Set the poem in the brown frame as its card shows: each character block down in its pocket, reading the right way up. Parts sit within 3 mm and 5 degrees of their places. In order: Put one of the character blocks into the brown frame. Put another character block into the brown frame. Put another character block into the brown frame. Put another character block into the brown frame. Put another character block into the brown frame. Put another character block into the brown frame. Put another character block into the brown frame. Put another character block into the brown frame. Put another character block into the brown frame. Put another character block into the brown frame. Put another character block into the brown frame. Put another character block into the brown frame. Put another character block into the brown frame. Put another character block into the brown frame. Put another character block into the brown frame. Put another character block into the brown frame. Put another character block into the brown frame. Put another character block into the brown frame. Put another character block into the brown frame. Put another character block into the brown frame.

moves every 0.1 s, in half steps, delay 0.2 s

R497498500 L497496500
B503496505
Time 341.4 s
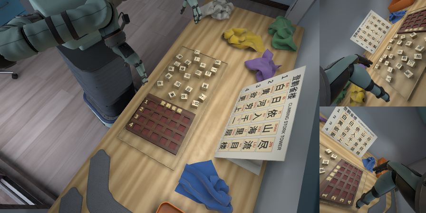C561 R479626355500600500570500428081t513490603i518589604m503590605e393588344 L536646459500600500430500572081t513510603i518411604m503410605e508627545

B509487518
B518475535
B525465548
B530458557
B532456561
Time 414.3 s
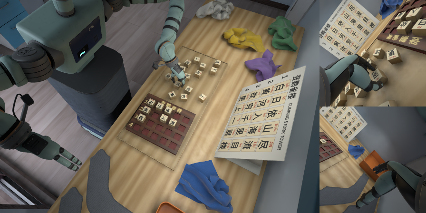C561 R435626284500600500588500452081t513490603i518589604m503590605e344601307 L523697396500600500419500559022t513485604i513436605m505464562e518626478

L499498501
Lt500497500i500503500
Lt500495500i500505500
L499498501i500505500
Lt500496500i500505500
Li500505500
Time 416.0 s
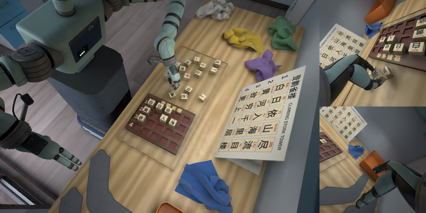C561 R435626284500600500588500452081t513490603i518589604m503590605e344601307 L514686383500600501450500587014t513480604i513442605m505464556e519621472

L444498418497578500500
L447500421497574500500m500499498
L451504428499568501500
L463516449499550501500
L478526471497530500500
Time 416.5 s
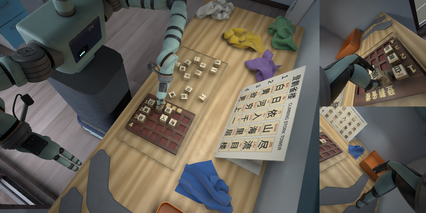C561 R435626284500600500588500452081t513490603i518589604m503590605e344601307 L500686359501600501522499598014t513479604i513442605m505463554e518623451

L489522488497514500500
L496512498
L498504504
hold
hold
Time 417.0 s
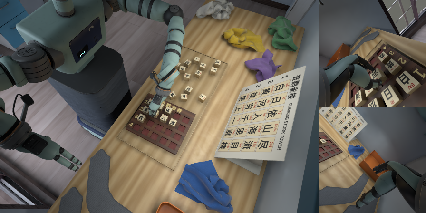C561 R435626284500600500588500452081t513490603i518589604m503590605e344601307 L494692351500600500547500588014t513479604i513442605m505463553e515632441

hold
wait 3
L500500503503500500500
L500502503503498500500
L500506503
L500508503
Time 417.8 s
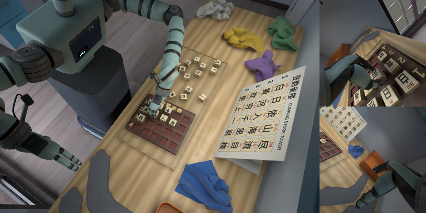C561 R435626284500600500588500452081t513490603i518589604m503590605e344601307 L494692351500600501547500588014t513479604i513442605m505463553e514633441

L499510501
L499510501
L500506503
hold
hold
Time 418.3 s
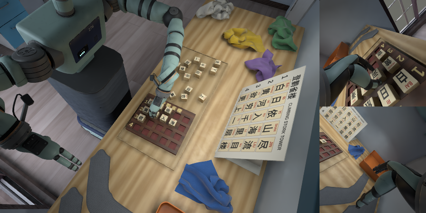C561 R435626284500600500588500452081t513490603i518589604m503590605e344601307 L494695351500600501546499589014t513479604i513442605m505463553e514634441

L499498501t501492498i501508498
L499496501t500501500i500501500
Li500499500
Lt500501500i500498500
Lt500501500i500498500
L499494501t500502500i500498500
L499492501
L498490504
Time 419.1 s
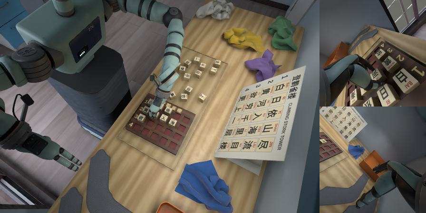C561 R435626284500600500588500452081t513490603i518589604m503590605e344601307 L494696351500600501546499589018t513482604i513440605m505463553e514635441

L498484504m500500501
L500478503m500501505
L501470510m500502506
L506464524i500499500m500501506
L520474556500502500500m500500505e516480549
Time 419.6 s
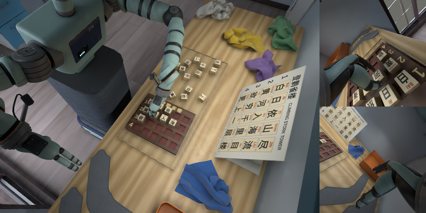C561 R435626284500600500588500452081t513490603i518589604m503590605e344601307 L494693351500600501546499589020t513483604i513439605m505463554e514633441

L532488586e521488577
L538496607500504500500e519498598
L542498620501504501500e511500611
L545498623501504501500e501498615
L543498624501504501500e491498613
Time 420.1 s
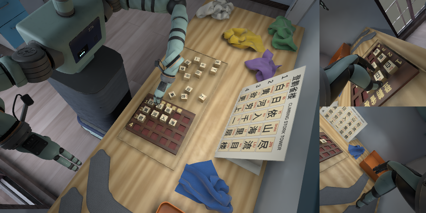C561 R435626284500600500588500452081t513490603i518589604m503590605e344601307 L501688368501600500547499588020t513483604i513438605m505464562e519628459

L543498624501504501500e483496610
L546500624501504501500e475492604
L546500624501504501500e468490597
L545500623500504500500e464486587
L541504613500504500500
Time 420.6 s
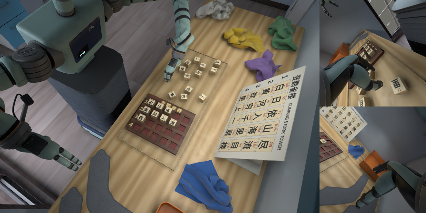C561 R435626284500600500588500452081t513490603i518589604m503590605e344601307 L513688402500600500550500586020t513483604i513438605m505464562e516627490

L534506597501504501500
L524506566
L512506536
L505502514
hold
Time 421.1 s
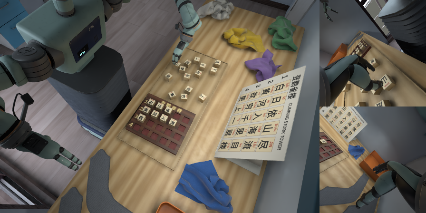C561 R435626285500600500588500452081t513490603i518589604m503590605e344601307 L523689428500600499553501585020t513483604i513438605m505464562e507623509

hold
hold
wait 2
L497498500
hold
hold
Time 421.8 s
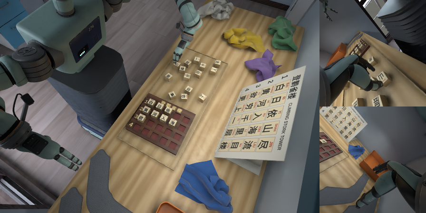C561 R435626284500600500588500452081t513490603i518589604m503590605e344601307 L524690430500600500553500585020t513483604i513438605m505464562e506623509

hold
L499506501t500502500i500498500
L499516501
L499524501
L499528501
L499522501
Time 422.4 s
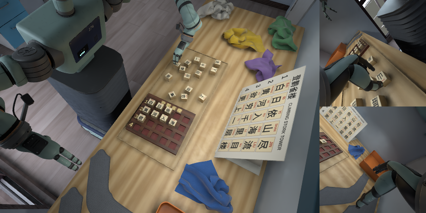C561 R435626284500600500588500452081t513490603i518589604m503590605e344601307 L524692430500600500553500585022t513484604i513436605m505464562e507625509

L499514501
L499506501
hold
hold
L499498501t500497500i500503500
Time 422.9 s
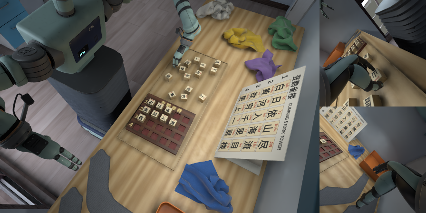C561 R435626284500600500588500452081t513490603i518589604m503590605e344601307 L524698430500600500553500585023t513485604i513436605m505464562e507628508

Lt500495500i500505500
Lt500495500
Lt500495500i500505500
Lt500496500i500505500
L499492501t500498499i500503499
L499484501t500492498i500509498m500500499
L497476500t501486496i502514496m500500497
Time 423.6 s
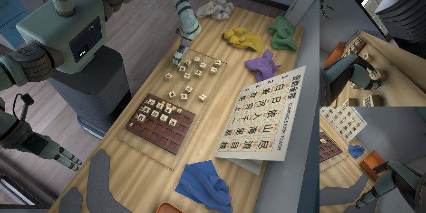C561 R435626284500600500588500452081t513490603i518589604m503590605e344601307 L524698430500600500553500585016t513480605i513441606m505464562e507628508

L499458496t501484496i502515496
L499444487t501483496i502516496m500500497
L497454462t501484496m500500497
L495474433500498500500e530500450
L494490406i502516495m500500497
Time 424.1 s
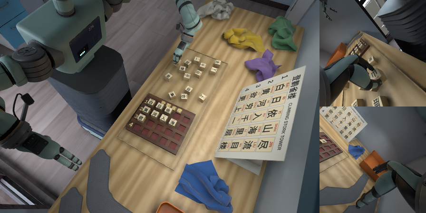C561 R435626284500600500588500452081t513490603i518589604m503590605e344601307 L524689429500600500553500585014t513479604i513442605m505464559e507624509

L495496390500498500500
L493496385499496499500
L492496384499496499500m500499498
L492496384499496499500e523512393
L493496382e513510391
